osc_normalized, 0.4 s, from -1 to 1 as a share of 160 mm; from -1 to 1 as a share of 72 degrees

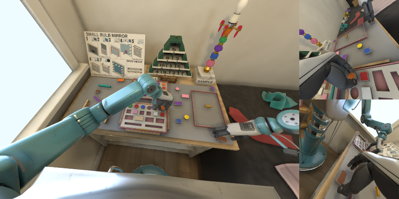R 327 -343 817, 1 2 -100, 14 99 2, 64, tips 15 7 125, 21 87 125, 4 86 125. L 472 -51 816, -7 7 -100, -45 89 9, 19, tips 15 -27 125, 22 -60 126, 4 -62 125. Base. Head 4 54. Camera 150 5 1330, 59 4 -81, 7 -100 0

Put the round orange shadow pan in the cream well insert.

[-0.010, 0.011, -0.046, 0.000, 0.007, -0.028, -0.34, 0.000, 0.000, 0.000, 0.000, 0.000, 0.000, 0.000, 0.000, 0.000, 0.000, -0.005, -0.022, 0.000, 0.000, 0.000, 0.90, 0.000, 0.000, 0.000, 0.000, 0.000, 0.000, 0.000, 0.000, 0.000, 0.000, 0.000, 0.000, 0.000, 0.000]
